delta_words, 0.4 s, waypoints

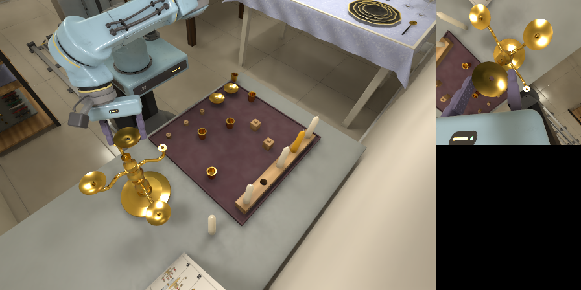R -227 428 316, 10 90 -43, -97 0 -25, 60. Camera 684, 2 82 58, 100 -2 0

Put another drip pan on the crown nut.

R left 6 down 4 near 19 tipaway 0 close 10
